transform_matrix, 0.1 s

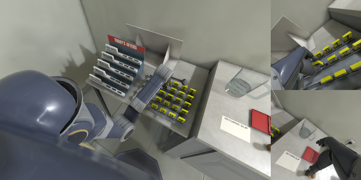R 516 -339 1119, 0 0 -100, 100 0 0, 96, tips 15 -12 123, 21 106 124, 4 106 125, -13 107 122, -28 104 102. L 579 111 887, 4 0 -100, -100 -7 -4, 0, tips 15 -37 124, 17 -57 125, 7 -44 68, -9 -40 61, -21 -39 55. Base. Head 32 56. Camera 95 36 1471, 48 30 -83, 53 -85 0
right matrix: 0.000 1.000 -0.003 0.516 1.000 0.000 0.004 -0.339 0.004 -0.003 -1.000 1.119; gripper: 0.096; thumb: 0.015 -0.012 0.123; index: 0.021 0.106 0.124; middle: 0.004 0.106 0.125; ring: -0.013 0.107 0.122; little: -0.028 0.104 0.102
left matrix: 0.068 -0.997 0.039 0.579 -0.998 -0.068 0.004 0.111 -0.002 -0.039 -0.999 0.887; gripper: 0.000; thumb: 0.015 -0.037 0.124; index: 0.017 -0.057 0.125; middle: 0.007 -0.044 0.068; ring: -0.009 -0.040 0.061; little: -0.021 -0.039 0.055
base: 0.000 0.000 0.000
head: 0.561 0.970

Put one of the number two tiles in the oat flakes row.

right matrix: 0.000 1.000 -0.001 0.516 1.000 0.000 0.002 -0.339 0.002 -0.001 -1.000 1.119
left matrix: 0.069 -0.997 0.036 0.557 -0.998 -0.069 0.004 0.144 -0.001 -0.037 -0.999 0.904; thumb: 0.016 -0.047 0.121; index: 0.018 -0.046 0.122; middle: 0.007 -0.044 0.066; ring: -0.010 -0.040 0.058; little: -0.020 -0.039 0.053
base: 0.000 0.000 -0.001
head: 0.559 0.970
